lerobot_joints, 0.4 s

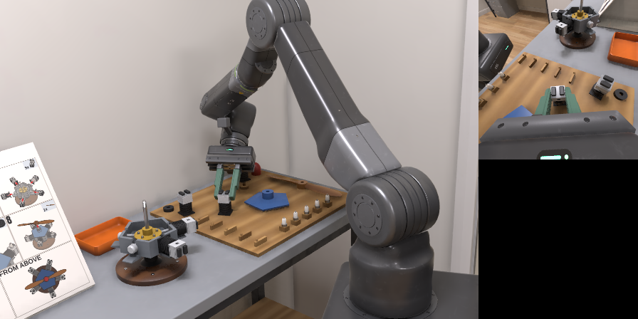R joints 39 54 66 33 98 -142, 464 -244 875, -7 76 -64, 100 9 0, 25. Torso joints 405. Base. Camera -26 988 1424, 32 -89 -33, -94 -32 -6
{"j1.pos": 39.4, "j2.pos": 54.2, "j3.pos": 66.5, "j4.pos": 33.5, "j5.pos": 97.7, "j6.pos": -142.1, "grip.pos": 23, "t1.pos": 405.0, "forward.pos": 0.0, "left.pos": 0.0, "turn_left.pos": 0.0}

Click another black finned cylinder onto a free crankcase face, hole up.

{"j1.pos": 37.2, "j2.pos": 44.8, "j3.pos": 75.3, "j4.pos": 29.4, "j5.pos": 83.0, "j6.pos": -133.1, "grip.pos": 0, "t1.pos": 405.1, "forward.pos": -0.1, "left.pos": 0.1, "turn_left.pos": 0.0}
